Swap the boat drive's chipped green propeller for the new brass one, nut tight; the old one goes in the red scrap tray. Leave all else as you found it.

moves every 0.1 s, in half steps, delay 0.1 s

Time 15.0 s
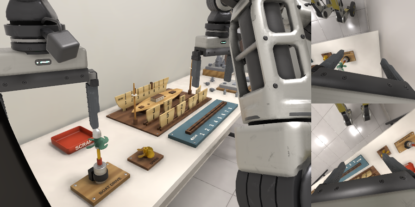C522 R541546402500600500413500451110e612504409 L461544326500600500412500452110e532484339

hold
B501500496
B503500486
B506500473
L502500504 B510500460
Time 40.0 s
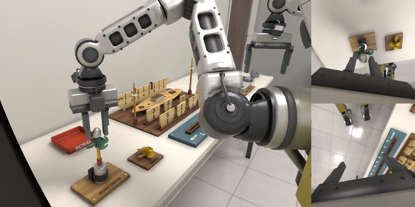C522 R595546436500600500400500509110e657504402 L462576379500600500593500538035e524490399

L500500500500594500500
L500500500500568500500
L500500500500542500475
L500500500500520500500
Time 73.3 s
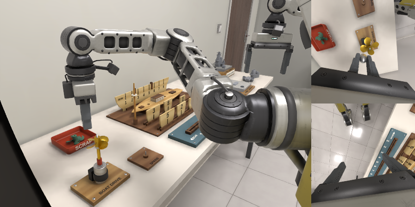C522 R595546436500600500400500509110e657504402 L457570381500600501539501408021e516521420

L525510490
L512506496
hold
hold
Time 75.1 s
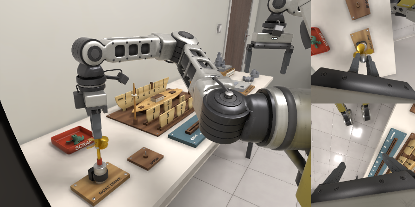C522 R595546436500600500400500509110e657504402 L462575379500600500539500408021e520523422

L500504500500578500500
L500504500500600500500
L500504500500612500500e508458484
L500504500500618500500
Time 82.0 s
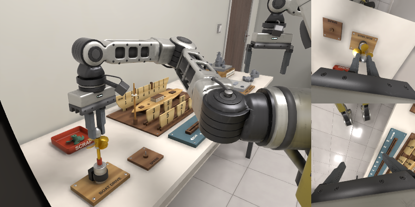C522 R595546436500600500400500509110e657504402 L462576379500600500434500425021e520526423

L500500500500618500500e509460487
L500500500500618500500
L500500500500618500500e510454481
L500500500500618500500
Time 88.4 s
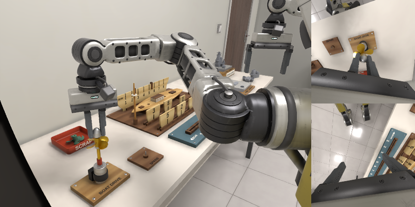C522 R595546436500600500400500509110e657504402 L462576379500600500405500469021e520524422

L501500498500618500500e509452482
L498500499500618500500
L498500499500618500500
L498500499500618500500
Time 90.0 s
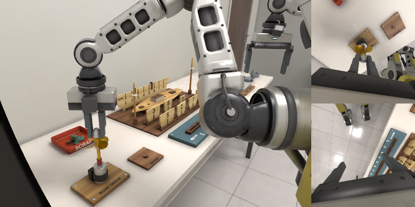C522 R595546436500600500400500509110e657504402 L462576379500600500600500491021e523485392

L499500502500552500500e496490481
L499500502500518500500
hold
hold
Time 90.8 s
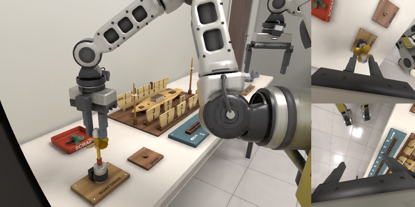C522 R595546436500600500400500509110e657504402 L462576380500600500591500459034e522482387

L501500498500494500500
L501500498500468500500
L500500500500438500500
L500502500500412500500
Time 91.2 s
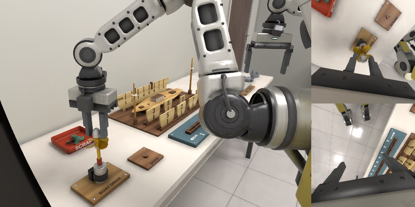C522 R595546436500600500400500509110e657504402 L462576379500600500597500475034e523483388

L500500500500396500500
L500500500500392500500
L499500502500390500500
L500500500500390500500
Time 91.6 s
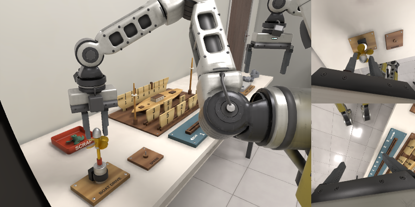C522 R595546436500600500400500509110e657504402 L462576379500600500586500550034e524490400

L500500500500390500500
L500502500500390500500
L500502500500390500500
L500500500500388500500
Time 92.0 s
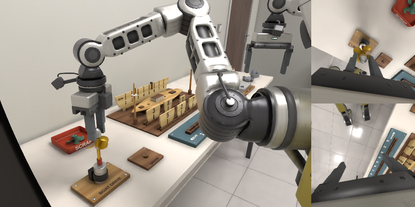C522 R595546436500600500400500509110e657504402 L462576379500600500520500598034e524500410

L500500500500388500500e494540527
L500500500500390500500
L501500498500390500500
L500500500500390500500
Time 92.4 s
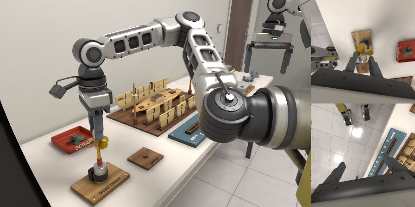C522 R595546436500600500400500509110e657504403 L462576379500600500441500580034e523510416

L500500500500390500500
L500500500500388500500
L500500500501388498500
L500500500501390498500
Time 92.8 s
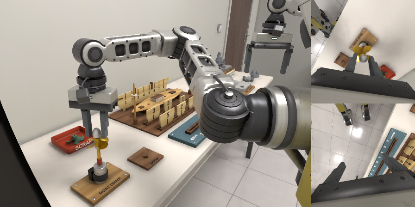C522 R595546436500600500400500509110e657504402 L462576379500600500400500509034e521520421

L500500500500390500500e493528507
L500502500500388500500
L501500498500390500500
L498500499500398500500
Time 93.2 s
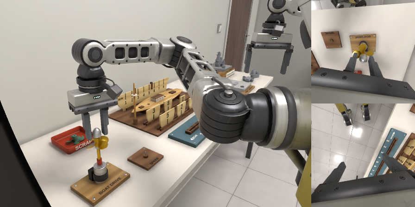C522 R595546436500600500400500509110e657504402 L462576379500600500427500432034e519527423

L500500500500410500500
L500500500500436500500
L500500500500460500475
L500500500500480500500
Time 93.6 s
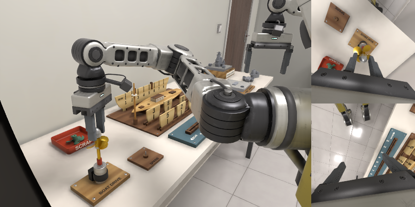C522 R595546436500600500400500509110e657504402 L462576379500600500476500403034e517533424

hold
hold
L500500500500508500500
L500500500500538500500
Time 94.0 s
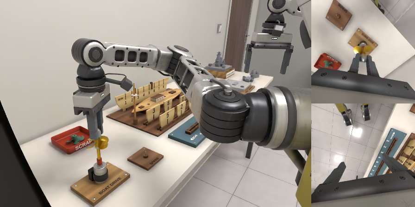C522 R595546436500600500400500509110e657504402 L462576379500600500481500402021e517534424

L500500500500574500500
L500500500500600500500
L500500500500612500500
L500500500500616500500e511458491
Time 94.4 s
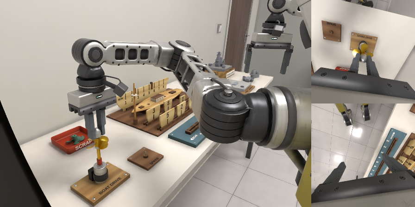C522 R595546436500600500400500509110e657504402 L462576379500600500429500429021e518530424

L500500500500618500500
L500500500500618500500
L500500500500618500500
L500500500500618500500
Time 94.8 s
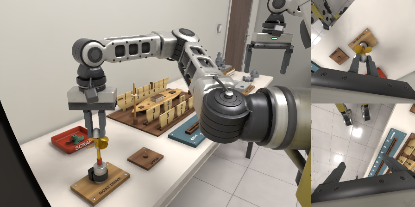C522 R595546436500600500400500509110e657504402 L462576379500600500401500510021e521521421

L500500500500618500500
L500500500500618500500e508452477
L500500500500618500500
L500500500500618500500
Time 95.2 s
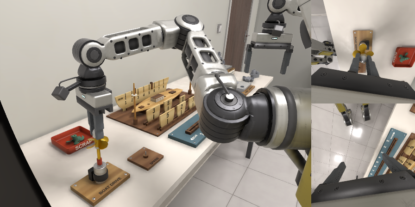C522 R595546436500600500400500509110e657504402 L462576379500600500445500584021e523512417

L500500500500618500500
L500500500500618500500
L500500500500616500500e503450459
L500500500500616500500
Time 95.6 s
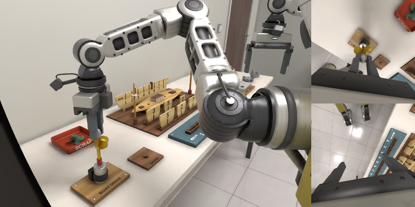C522 R595546436500600500400500509110e657504402 L462576379500600500531500595021e524502411

L500500500500618500500
L500500500500618500500
L500500500500618500500
L500500500500618500500
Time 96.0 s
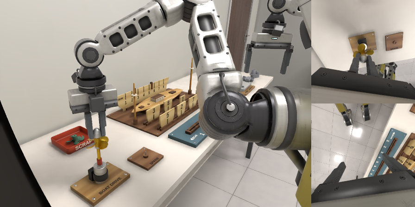C522 R595546436500600500400500509110e657504402 L462576379500600500593500536021e524492401

L500500500500616500500
L500500500500606500500
L500500500500588500500
L500500500500552500500e494490479
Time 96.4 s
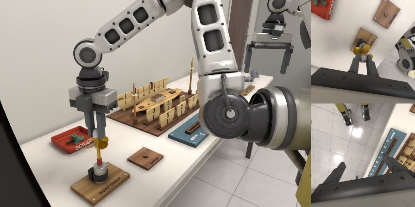C522 R595546436500600500400500509110e657504402 L462576379500600500589500455021e523483389

hold
hold
hold
L500500500500500500514
hold
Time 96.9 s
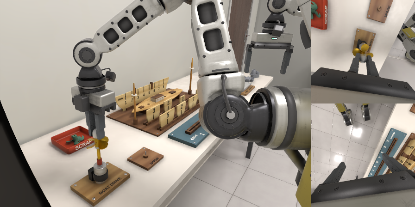C522 R595546436500600500400500509110e657504402 L462576379500600500582500442021e522482386

hold
hold
L500500500500494500500
L500500500500468500500
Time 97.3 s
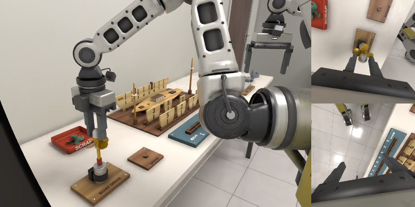C522 R595546436500600500400500509110e657504402 L462576379500600500582500442035e522482386

L500500500500438500500
L499500502500412500500
L500500500500398500500
L500502500500392500500
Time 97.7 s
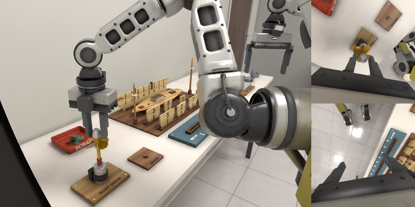C522 R595546436500600500400500509110e657504402 L462576379500600500598500481035e523486393

L500502500500390500500
L500500500500390500500
L500500500500390500500
L500500500500390500500
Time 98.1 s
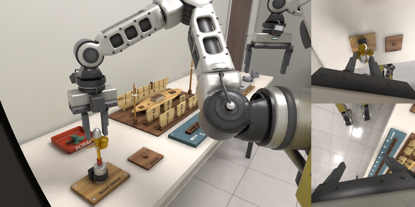C522 R595546436500600500400500509110e657504402 L462576379500600500580500560035e524495405

L500500500500390500500
L500500500500390500500
L500500500500390500500
L500502500500390500500
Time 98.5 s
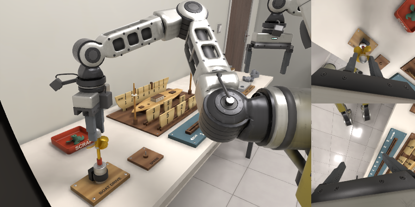C522 R595546436500600500400500509110e657504402 L462576379500600500509500600035e524505413

L500502500500388500500
L500500500500388500500e492538519
L500500500500390500500
L500500500500390500500
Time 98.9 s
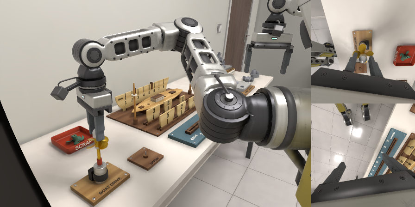C522 R595546436500600500400500509110e657504402 L462576379500600500432500573035e522515419

L500500500500390500500
L500500500501390498500
L500500500501390498500
L500500500500390500500
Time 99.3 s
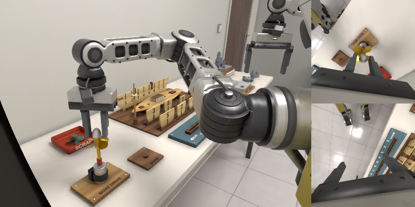C522 R595546436500600500400500509110e657504402 L462576379500600500400500499035e520523422

L500500500500390500500
L500500500500398500500
L500500500500410500500e493520503
L500500500500436500500
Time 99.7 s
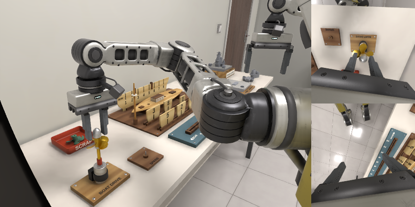C522 R595546436500600500400500509110e657504402 L462576379500600500432500427035e518531424

L501500498500460500475
L500500500500480500500
L500500500
hold
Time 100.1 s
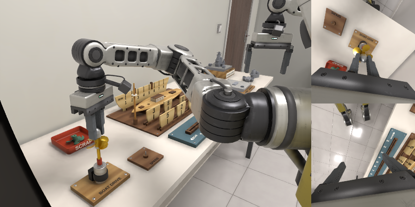C522 R595546436500600500400500509110e657504402 L462576379500600500461500408021e517533424

L500500500500508500500
L500500500500536500500
L500500500500570500500
L500500500500594500500
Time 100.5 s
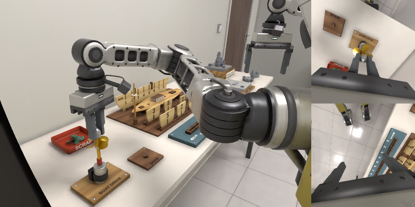C522 R595546436500600500400500509110e657504402 L462576379500600500451500413021e518532424

L500500500500608500500
L500500500500612500500
L500500500500612500500e509460489
L500500500500612500500
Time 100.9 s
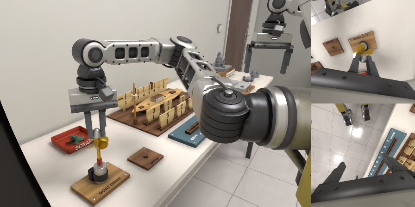C522 R595546436500600500400500509110e657504402 L462576379500600500404500472021e520526423

L500500500500612500500
L500500500500612500500
L500500500500614500500
L500500500500614500500e507456478
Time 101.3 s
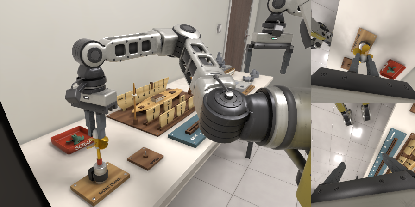C522 R595546436500600500400500509110e657504403 L462576379500600500415500553021e522518420

L500500500500612500500
L500500500500612500500
L500500500500612500500
L500500500500612500500e505452467
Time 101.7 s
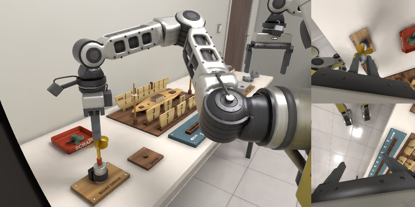C522 R595546436500600500400500509110e657504402 L462576379500600500485500599021e523508415

L500500500500612500500
L500500500500614500500
L500500500500614500500
L500500500500612500500
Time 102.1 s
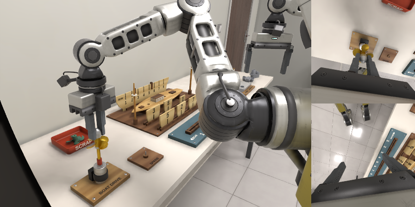C522 R595546436500600500400500509110e657504402 L462576379500600500564500576021e524498408

L500500500500612500500
L500500500500612500500
L500500500500608500500
L500500500500596500500
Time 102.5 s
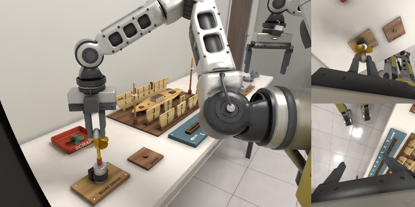C522 R595546436500600500400500509110e657504402 L462576379500600500600500502021e524489398

L500500500500582500500
L500500500500566500500
L500500500500554500500
L500500500500542500500
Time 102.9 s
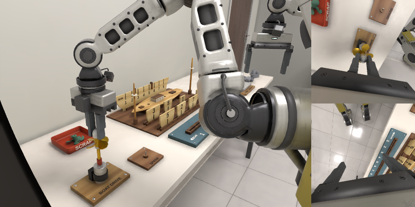C522 R595546436500600500400500509110e657504402 L462576379500600500583500444022e523483388

L499500502500534500500
L502500501500522500500
L500500500
hold
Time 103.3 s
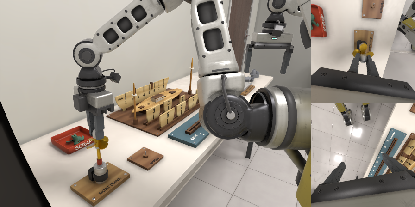C522 R595546436500600500400500509110e657504402 L462576379500600500570500428021e522481385

hold
L500500500500506500524
hold
hold
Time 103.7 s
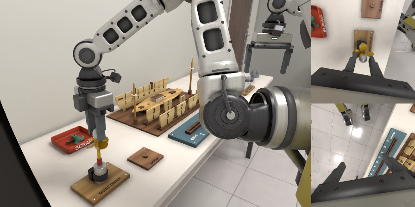C522 R595546436500600500400500509110e657504402 L462576379500600500569500427045e522481385

hold
L500494500
L500482500
L500462500500500500503
